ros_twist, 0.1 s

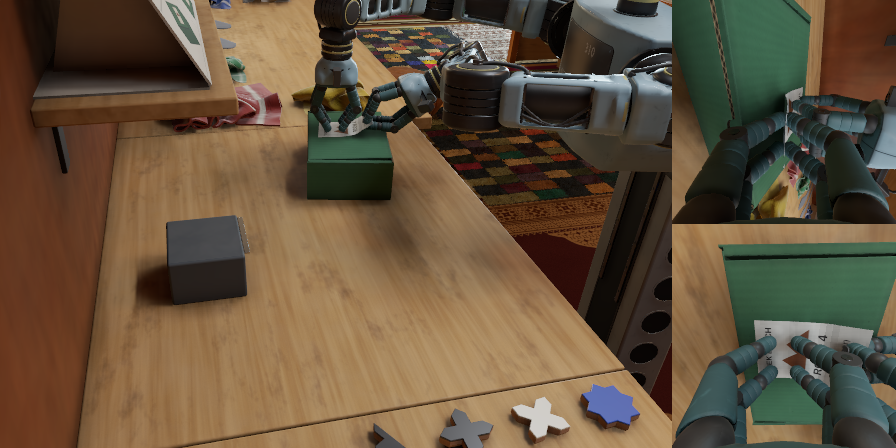R 535 -133 901, 0 1 -100, -100 -2 0, 14, tips 19 -15 131, 19 15 131, -19 14 130, -19 -15 131. L 464 -133 909, 85 0 -53, 53 0 85, 0, tips 19 7 130, 19 -4 131, -19 -5 131, -19 6 130. Base. Camera 564 1040 1396, -3 -85 -53, -100 1 3

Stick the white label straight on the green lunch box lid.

right_twist: {linear: {x: 0.000, y: 0.000, z: 0.000}, angular: {x: 0.00, y: 0.00, z: 0.00}}
right_gripper: {position: 0.014}
right_thumb: {thumb_x: 0.000, thumb_y: 0.000, thumb_z: 0.000}
right_index: {index_x: 0.000, index_y: 0.000, index_z: 0.000}
right_middle: {middle_x: 0.000, middle_y: 0.000, middle_z: 0.000}
right_ring: {ring_x: 0.000, ring_y: 0.000, ring_z: 0.000}
left_twist: {linear: {x: 0.000, y: 0.000, z: 0.000}, angular: {x: 0.00, y: 0.00, z: 0.00}}
left_gripper: {position: 0.000}
left_thumb: {thumb_x: 0.000, thumb_y: 0.000, thumb_z: 0.000}
left_index: {index_x: 0.000, index_y: 0.000, index_z: 0.000}
left_middle: {middle_x: 0.000, middle_y: 0.000, middle_z: 0.000}
left_ring: {ring_x: 0.000, ring_y: 0.000, ring_z: 0.000}
cmd_vel: {linear: {x: 0.000, y: 0.000}, angular: {z: 0.00}}
